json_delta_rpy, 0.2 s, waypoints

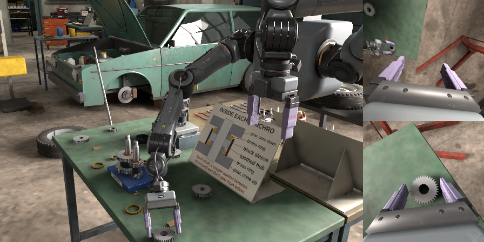R 620 67 23, 23 60 -77, 94 -35 0, 83. L 500 343 446, 0 0 -100, 0 100 0, 94. Base. Camera 1099 861 732, -53 -78 -34, -83 56 1

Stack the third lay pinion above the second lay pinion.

{"right": {"position": {"x": -0.2, "y": 0.0, "z": -0.1}, "grip": 0.46}, "left": {"position": {"x": -0.1, "y": 0.0, "z": 0.0}}, "base": {"forward": 0.1, "left": 0.1, "turn_left": 0.0}}
